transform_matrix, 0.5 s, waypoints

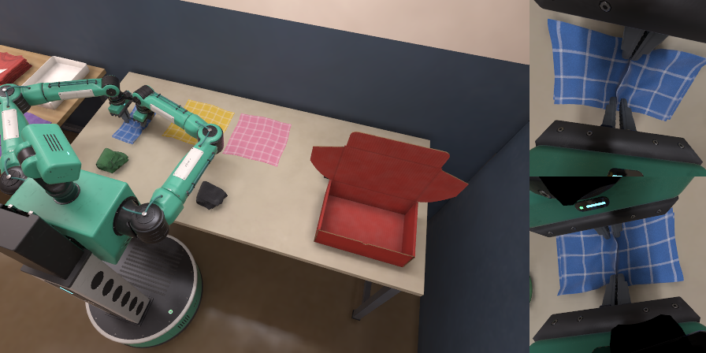R 589 121 839, -1 33 -94, 100 0 -1, 2. L 592 211 834, -1 0 -100, -100 0 1, 7. Base. Camera -249 -738 2019, 52 15 -84, 30 -95 1
right matrix: 0.003 1.000 -0.010 0.589 0.943 0.000 0.333 0.121 0.333 -0.010 -0.943 0.839; gripper: 0.002
left matrix: -0.001 -1.000 -0.007 0.592 -1.000 0.001 0.000 0.211 0.000 0.007 -1.000 0.834; gripper: 0.007
base: 0.000 0.000 0.000

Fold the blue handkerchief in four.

right matrix: -0.001 1.000 -0.008 0.589 0.970 0.003 0.245 0.123 0.245 -0.007 -0.969 0.861; gripper: 0.000
left matrix: -0.001 -1.000 -0.010 0.592 -0.995 0.002 -0.095 0.214 0.095 0.010 -0.995 0.857; gripper: 0.001
